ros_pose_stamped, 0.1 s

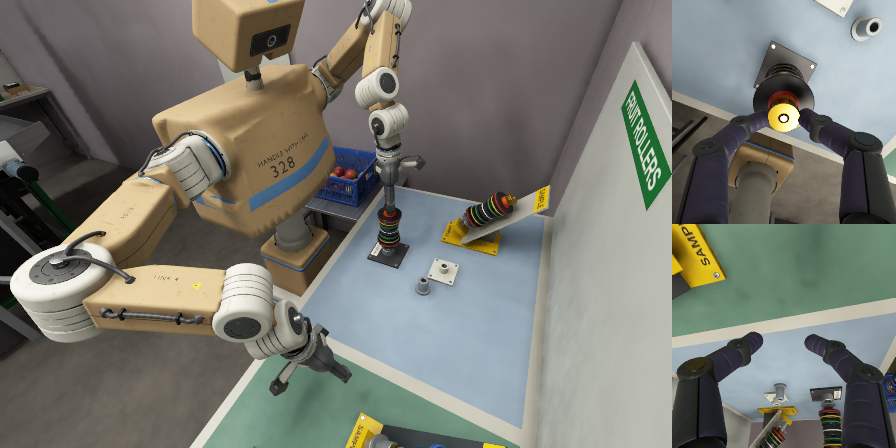R 380 -346 105, 8 33 -94, -97 26 0, 39, tips 0 -28 146, 0 27 146. L 328 61 189, 0 1 -100, 47 -88 -1, 23, tips 0 20 145, 0 -20 146. Base. Camera 587 -558 704, -44 62 -65, 86 50 -11
right_pose: {position: {x: 0.3797, y: -0.3462, z: 0.1053}, orientation: {x: -0.599, y: 0.781, z: 0.108, w: 0.137}}
right_gripper: {position: 0.0386}
right_thumb: {thumb_x: 0.0000, thumb_y: -0.0279, thumb_z: 0.1458}
right_index: {index_x: 0.0000, index_y: 0.0273, index_z: 0.1463}
left_pose: {position: {x: 0.3282, y: 0.0611, z: 0.1888}, orientation: {x: -0.970, y: -0.243, z: -0.001, w: 0.003}}
left_gripper: {position: 0.0232}
left_thumb: {thumb_x: 0.0000, thumb_y: 0.0201, thumb_z: 0.1452}
left_index: {index_x: 0.0000, index_y: -0.0197, index_z: 0.1456}
base: {forward: 0.0000, left: 0.0000, turn_left: 0.000}

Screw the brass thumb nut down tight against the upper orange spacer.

right_pose: {position: {x: 0.3798, y: -0.3464, z: 0.1053}, orientation: {x: -0.599, y: 0.781, z: 0.107, w: 0.137}}
right_gripper: {position: 0.0384}
right_thumb: {thumb_x: 0.0000, thumb_y: -0.0281, thumb_z: 0.1459}
right_index: {index_x: 0.0000, index_y: 0.0275, index_z: 0.1463}
left_pose: {position: {x: 0.3282, y: 0.0614, z: 0.1887}, orientation: {x: -1.000, y: 0.012, z: -0.003, w: -0.001}}
left_gripper: {position: 0.0086}
left_thumb: {thumb_x: 0.0000, thumb_y: 0.0006, thumb_z: 0.1373}
left_index: {index_x: 0.0000, index_y: 0.0084, index_z: 0.1326}
